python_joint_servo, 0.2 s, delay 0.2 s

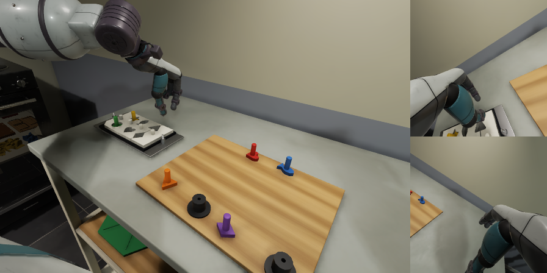R joints 10 67 83 126 80 -114 25, 383 -622 232, 1 0 -100, 94 -34 0, 119, tips 21 -14 152, 30 130 154, 6 130 155. L joints 138 37 -92 116 66 -76 69, 729 -2 100, 2 0 -100, -97 23 -2, 11, tips 21 -36 153, 23 -81 154, 9 -54 92. Torso joints 278. Camera 175 -281 362, 83 24 -51, 29 -96 3
right.servo_j([0.177, 1.161, 1.453, 2.198, 1.394, -1.997, 0.436])
right.gripper.move(0.119)
right.move_thumb(0.021, -0.014, 0.152)
right.move_index(0.030, 0.130, 0.154)
right.move_middle(0.006, 0.130, 0.155)
left.servo_j([2.410, 0.644, -1.600, 2.016, 1.146, -1.326, 1.207])
left.gripper.move(0.011)
left.move_thumb(0.021, -0.036, 0.153)
left.move_index(0.023, -0.081, 0.154)
left.move_middle(0.009, -0.054, 0.092)
torso.move(0.278)

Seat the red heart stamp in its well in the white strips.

right.servo_j([0.177, 1.158, 1.451, 2.199, 1.393, -1.995, 0.435])
left.servo_j([2.408, 0.454, -1.594, 1.958, 1.135, -1.364, 1.294])
left.move_thumb(0.021, -0.035, 0.153)
left.move_middle(0.009, -0.054, 0.093)
